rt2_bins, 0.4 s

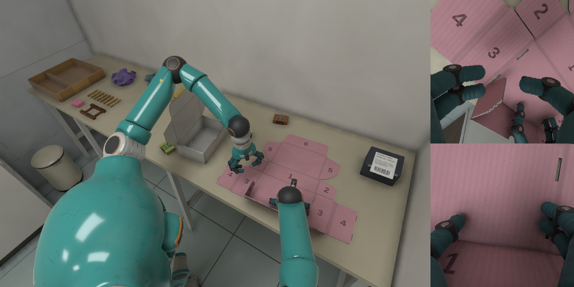R 578 41 22, 27 33 -90, 83 -55 5, 90, tips 0 -54 145, 12 53 147, -12 53 147. L 470 207 99, 14 2 -99, 99 -1 14, 36, tips 0 27 130, 12 -26 131, -12 -26 130. Base. Camera 275 -357 855, 10 70 -71, 97 -23 -10

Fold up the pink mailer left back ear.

0 128 128 128 128 128 128 78 128 128 128 128 128 128 128 128 128 141 153 123 131 123 70 182 128 128 128 128 128 128 128 128 128 128 128 128
